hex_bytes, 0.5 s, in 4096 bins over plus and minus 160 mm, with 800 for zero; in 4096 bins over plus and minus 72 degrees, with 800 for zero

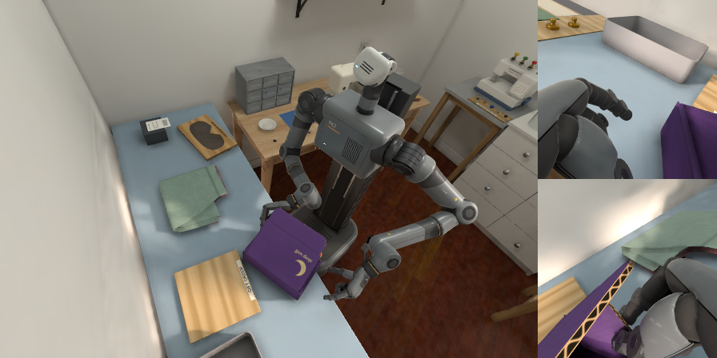R 43 960 518, -36 56 -75, -90 0 43, 0, tips 17 37 124, 24 53 126, 6 45 65, -13 42 58. L 282 984 311, -75 63 20, 22 -5 97, 59, tips 16 5 124, 28 -97 125, 6 -44 75, -13 -40 66. Base. Camera 1046, 5 78 62, 100 -6 0

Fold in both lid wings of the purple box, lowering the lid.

800800800800800800FFF8008008008008008008008008008008008008E497FA2783F82381861C800800800800800800800800800800800800800800800
